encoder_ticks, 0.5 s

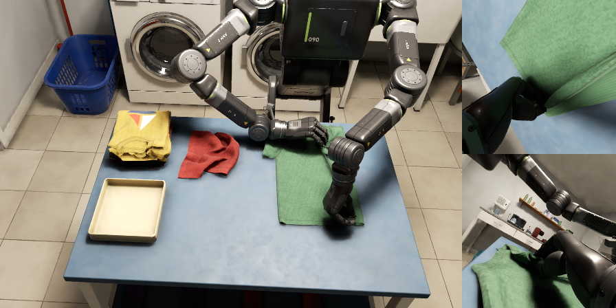R joints 75 45 -124 109 46 36 14, 306 5 31, 0 79 -61, 11 61 78, 0, tips 16 38 125, 22 52 126, 3 49 126, -12 47 122, -28 49 109. L joints 81 -2 -88 42 65 -74 -38, 622 46 28, 18 66 -73, -26 75 61, 0, tips 17 -39 126, 24 -53 126, 6 -50 127, -13 -47 122, -27 -49 109. Torso joints 286. Base. Camera 1345 -282 1034, -69 -1 -73, -4 100 2
2898,2556,636,3291,2567,2461,2202,0,16,38,125,22,52,126,3,49,126,-12,47,122,-28,49,109,2972,2026,1043,2521,2790,1208,1619,0,17,-39,126,24,-53,126,6,-50,127,-13,-47,122,-27,-49,109,286,0,0,2048

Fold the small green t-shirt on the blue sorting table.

2898,2554,638,3290,2569,2459,2203,0,22,85,95,18,23,111,6,33,117,-12,47,122,-28,49,109,2971,2028,1043,2523,2790,1209,1619,0,18,-66,114,20,-38,121,5,-40,122,-13,-47,122,-27,-49,109,286,0,0,2048
